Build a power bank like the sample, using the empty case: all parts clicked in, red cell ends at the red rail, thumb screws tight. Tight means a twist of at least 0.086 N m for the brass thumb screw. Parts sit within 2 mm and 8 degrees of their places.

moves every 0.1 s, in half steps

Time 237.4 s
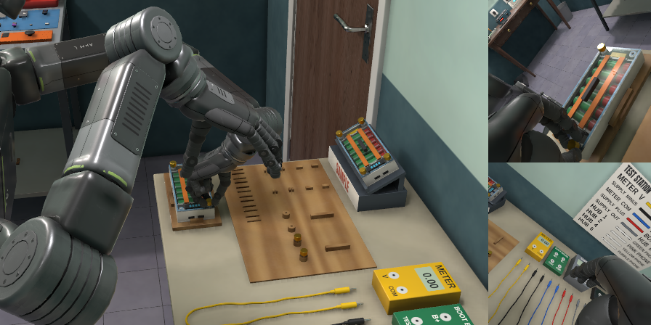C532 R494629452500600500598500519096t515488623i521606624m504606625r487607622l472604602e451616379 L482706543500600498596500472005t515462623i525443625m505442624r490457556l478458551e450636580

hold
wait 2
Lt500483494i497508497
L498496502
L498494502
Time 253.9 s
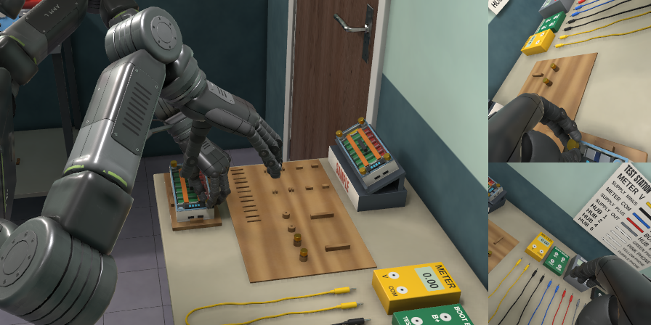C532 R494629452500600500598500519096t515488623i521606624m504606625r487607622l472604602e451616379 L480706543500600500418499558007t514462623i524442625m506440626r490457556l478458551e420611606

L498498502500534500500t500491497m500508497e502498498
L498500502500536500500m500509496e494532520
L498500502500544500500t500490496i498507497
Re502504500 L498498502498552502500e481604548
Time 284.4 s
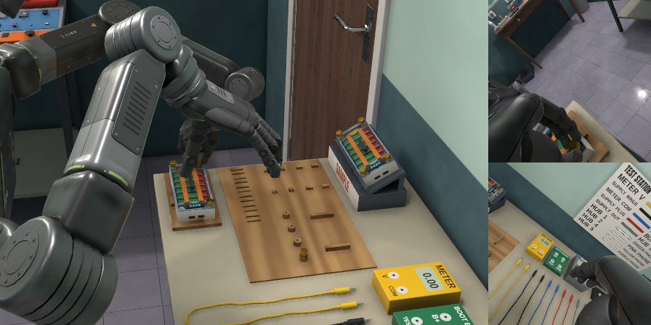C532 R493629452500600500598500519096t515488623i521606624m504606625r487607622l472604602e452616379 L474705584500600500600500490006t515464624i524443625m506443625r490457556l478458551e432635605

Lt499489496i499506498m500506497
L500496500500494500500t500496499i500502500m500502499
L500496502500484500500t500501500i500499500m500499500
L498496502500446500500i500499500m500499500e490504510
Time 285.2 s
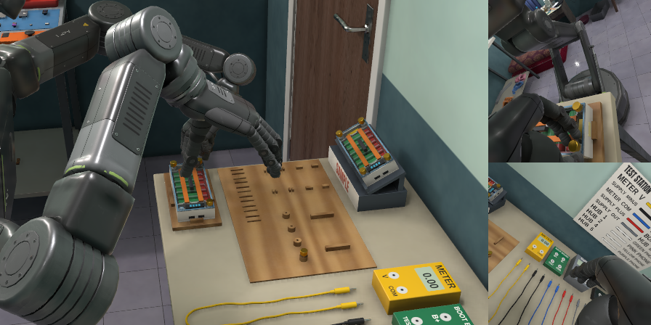C532 R494629452500600500598500519096t515488623i521606624m504606625r487607622l472604602e452616379 L474705585500600500572500570015t515468624i524438625m507439626r490457556l478458551e424637611

L496498502498368500500i500499500
L494496500500366500500e393496554
L494496500500366498500i500501500m500501500
L494496498498370498500m500499500r500501502l500501501
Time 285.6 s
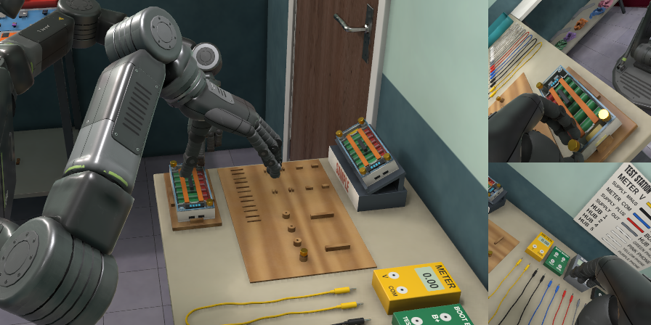C532 R493629452500600500598500519096t515488623i521606624m504606625r487607622l472604602e452616379 L474705585500600501491499600016t515468624i524438625m507438625r490457556l478458551e405637621

L496498498498378498500e392496530
L496498498498390498500l500500501
L498496496498406498500i500499500
L496496496498418498500
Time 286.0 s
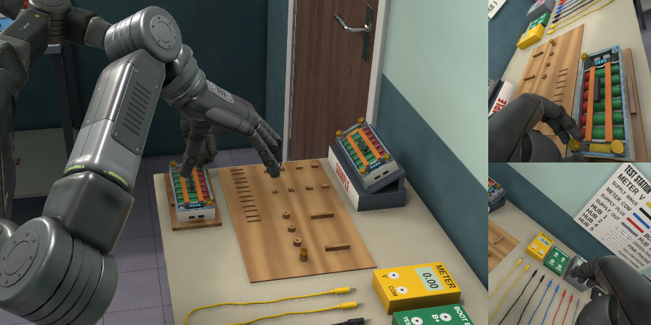C532 R493629452500600500598500519096t515488623i521606624m504606625r487607622l472604602e452617379 L473705585500600500429500570016t515469624i524438625m507437625r490458558l478459552e388637626

L496498496500424500500
L498498496500426500500l501501501
L498496496500426500500r500500501e482510500
L498498496500426500500r500500502l500500502
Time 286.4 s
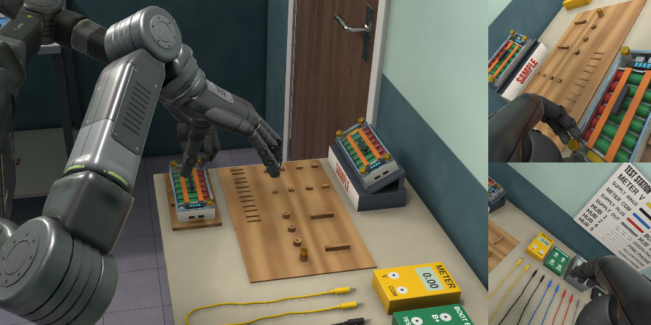C532 R493629452500600500598500519096t515488623i521606624m504606625r487607622l472604602e452616379 L473705585499600500406499534017t515469624i524438625m507437625r490458558l478459553e382638626

L500498496500420500500t500501500r500501504l501501502
L502498498500416498500l501501502
L502496498500412498500l500500502
L502496498500402498500l500500501
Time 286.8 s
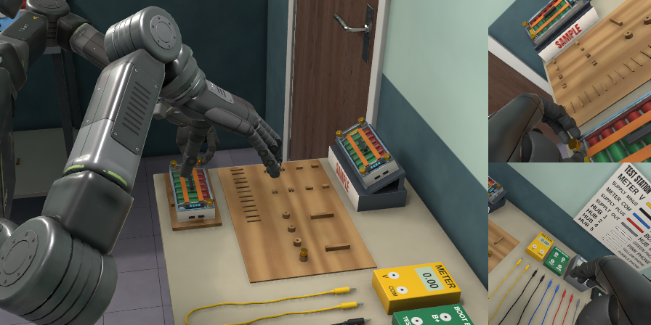C532 R493629452500600500598500519096t515488623i521606624m504606625r487607622l472604602e452616379 L473705584500600499404500473017t515469624i524438625m507436625r490459562l478460556e386639626

L502498496500388500500i499499500r500500502l500500502
L502498498500376500500
L502498498502372502500i500499500r500500502l500500502e631498456
L502498498502368502500r500500502
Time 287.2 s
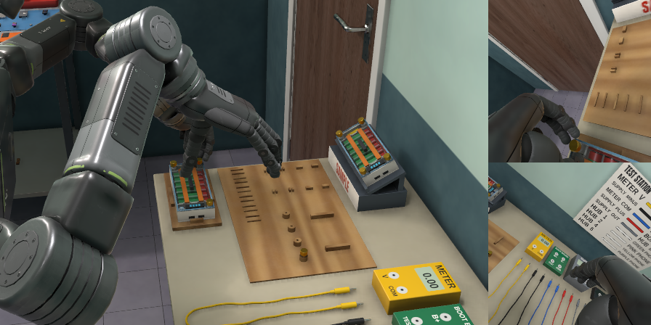C532 R493629452500600500598500519096t515488623i521606624m504606625r487607622l472604602e452616379 L473705584501600499445499417018t515469624i524437625m507437625r490459564l478460558e407639621

L502498498502368504500e613504444
L500500498500368504500r500501501l501500501e597484441
L500502498500368504500e585450437
L500498500500398502500e559442449
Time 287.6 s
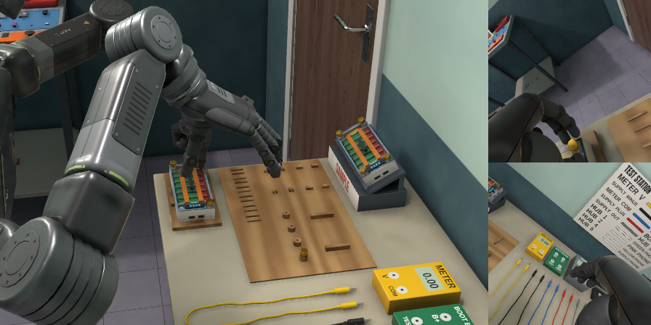C532 R494629452500600500598500519096t515488623i521606624m504606625r487607622l472604602e452616379 L474706584500600500538499408018t515469624i524436625m507437625r490460566l479460559e426636610

L500494500500446500500l500501501
L498496500500482500500
hold
hold
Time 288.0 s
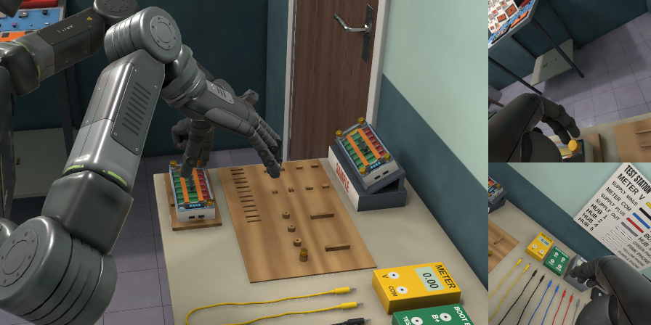C532 R493629452500600500598500519096t515488623i521606624m504606625r487607622l472604602e452616379 L474705584501600500551500414018t515469624i524436625m507437625r490460566l479461560e429631606

Lt500499500i500502500m500503500
Lt500497500i500504500m500504500
Li500504500m500504500
Li500504500m500504500
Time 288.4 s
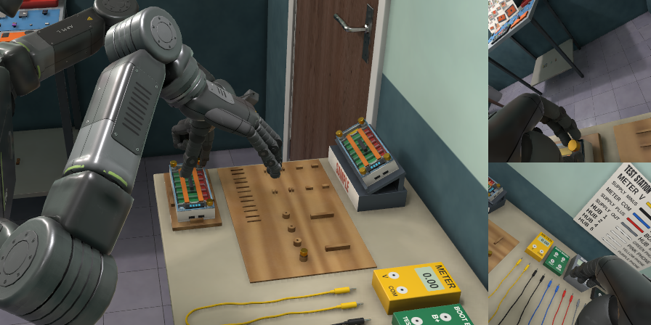C532 R493629452500600500598500519096t515488623i521606624m504606625r487607622l472604602e452616379 L474705584500600500551500414012t515467624i524440625m507440625r490460566l479461560e429631606

Lt500498501m500499500
Lt500498501
Lt500497499i499502499m500503499l500500499
Lt502486494i498508497m499510496r500499498l501499498
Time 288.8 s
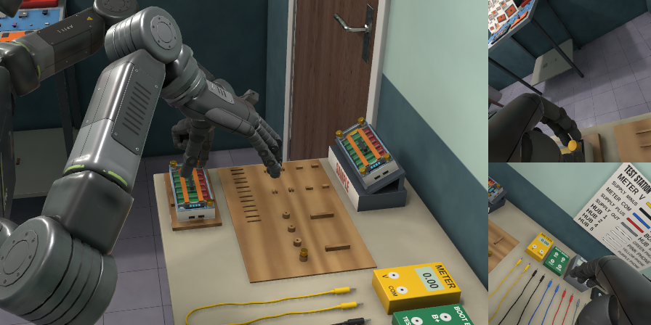C532 R494629452500600500598500519096t515488623i521606624m504606625r487607622l472604602e452616379 L474705584500600500551500414009t515465624i524441625m507440625r490460566l478461559e429631606

L498500500500512500500t502486494r500500497l501500497
L496500500500554502500t502485494i498509497m499509496r500500497l501500497
L496498500500600502500t502481493i498510496m500510496r500500497
L496498500500626500500t501480492i498511496r500500497l501500497e437478543
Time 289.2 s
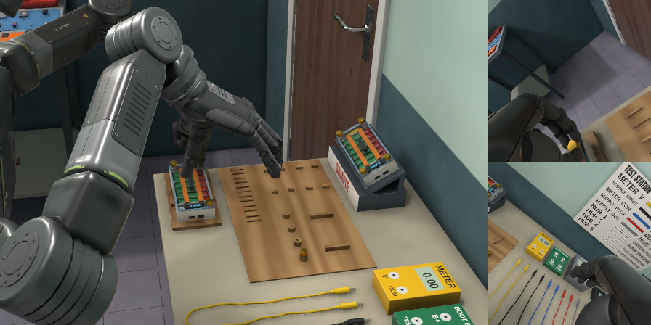C532 R494629452500600500598500519096t515488623i521606624m504606625r487607622l472604602e452616379 L474706584499600500510500401006t516464623i523443625m506443624r490460562l479461556e426630609

L494498500498632500500t501476490i498513495m499511495r500500497
L494500500498634500500t501474488m499512494r500500497l500500498
L494500500498632500500t501472487i497515494m499514493r500499497l500500498e373526564
L494498502500628498500t501475489i497514495m500513494l500499498
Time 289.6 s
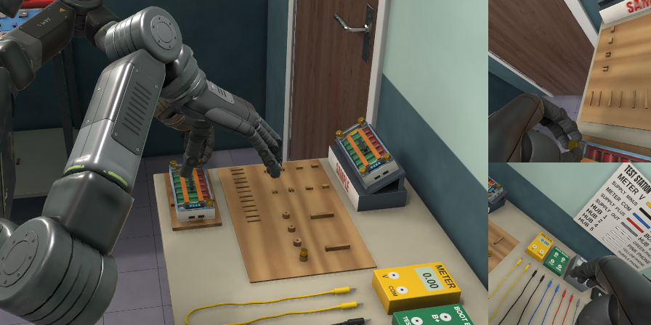C532 R493629452500600500598500519096t515488623i521606624m504606625r487607622l472604602e452616379 L473706584499600499429498429004t516462623i524443625m505443624r490460558l479461553e407630619

L496498504500620498500t500479491i497512495m500511495
L496498504500608498500t499482493i497510496m500510496r499499499l500499499
L498500502498596500500t499486495i498508497m500508497l500499499
L498500502498586500500t498489496i498507497m500506497r500499499
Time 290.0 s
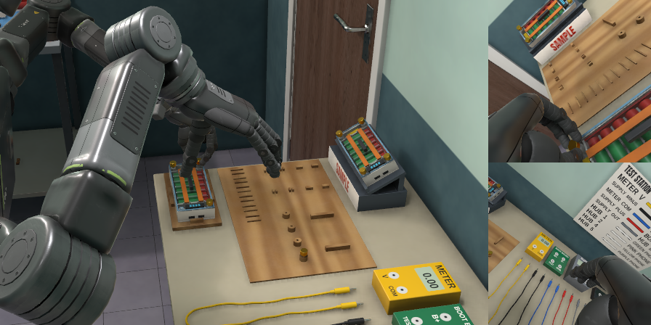C532 R493629452500600500598500519096t515488623i521606624m504606625r487607622l472604602e452616379 L473706584499600501400499493006t516463623i524443625m506443625r490459557l479459552e388635625

L498500502498580500500t498491497i499506498m500506498r500498499l500499499
L498500504498574500500t498492497
L498500504498570500500t499489496i498507498m500507497
L498500504498568500500
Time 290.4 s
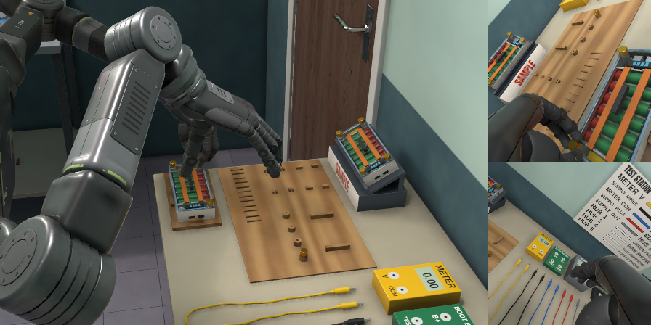C532 R493629452500600500598500519096t515488623i521606624m504606625r487607622l472604602e452616379 L473706585499600500409499542006t515464623i524443625m506442625r490457556l478458551e383635626

L498500504498572500500t499488496i498508497m500508496
L500500504498574502500
L500500502498578500500
L500500502498588500500
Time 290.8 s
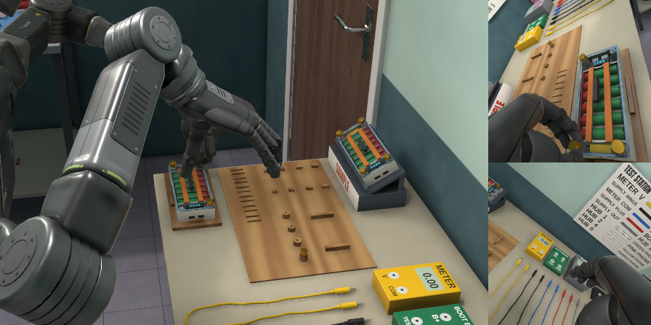C532 R493629452500600500598500519096t515488623i521606624m504606625r487607622l472604602e452616379 L473706585500600500441500581006t515464623i524443625m506443625r490457556l478458551e389636625

L500500502500604500500t499487496
L500500502500618502500
L502500502500628502500e617502462
L502500502498630502500t499489496
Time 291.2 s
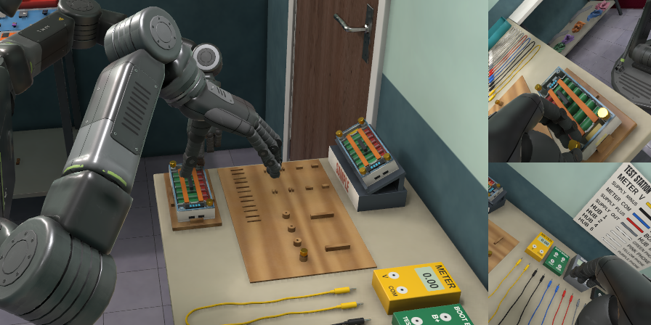C532 R493629452500600500598500519096t515488623i521606624m504606625r487607622l472604602e452616379 L474706585501600500516500599006t515463624i524442625m506442625r490457556l478458551e406638621

L502500500500632502500t498490496e617498444
L500500500500634502500t498491497i498508497m500507497
L500498500500634502500e589494441
L500498500500632502500t499489496i498508497m499508496
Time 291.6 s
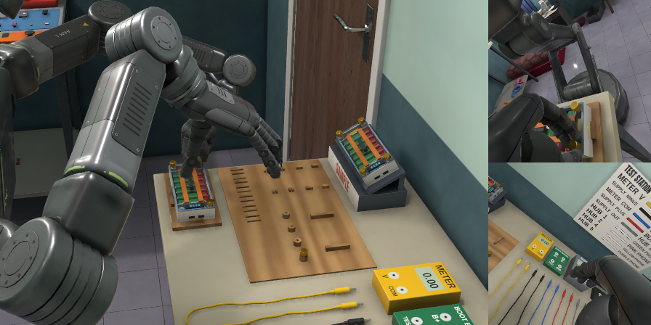C532 R494629452500600500598500519096t515488623i521606624m504606625r487607622l472604602e452616379 L474706585501600499587500550006t514464624i524443625m507442625r490457556l478458551e425637611

L500498500502632502500e555486455
L500498498502610502500
L500498498502564502500t501487495i498508497m500509496
Lt501485495i498509497
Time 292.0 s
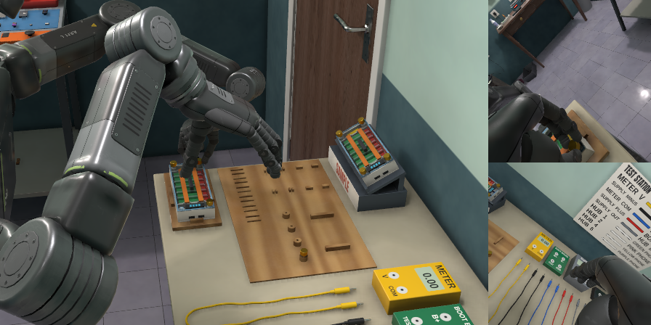C532 R494629452500600500598500519096t515488623i521606624m504606625r487607622l472604602e452616379 L474706585500600499600500492006t514464623i524443625m506443625r490457556l478458551e432635605

Lt500490497i498507498m500507498
hold
Lt500492498i499505498m500505498
L498498500500494500500t500497499i500502499m500502499
L498498500500484500500t500500499i500499500m500500499
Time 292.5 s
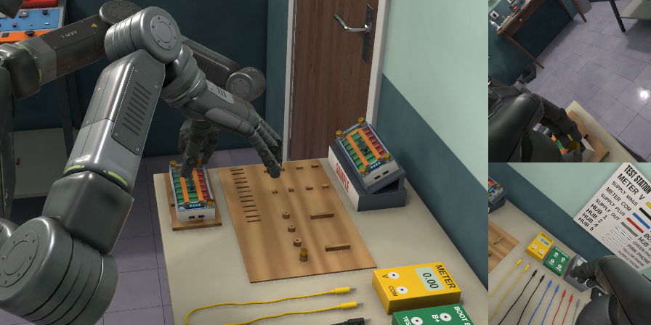C532 R493629452500600500598500519096t515488623i521606624m504606625r487607622l472604602e452616379 L474705585499600500600501493007t514465624i524443625m506442625r490457556l478458551e432635604

L498498502500446500500t500501500i500499500m500499500e490504510
L498498502500406500500t500501500i500498500m500498500
L498496502502378500500t500502500i500498500m500498500
L496496502500370500500t500503500i500497500m500497499e439510547
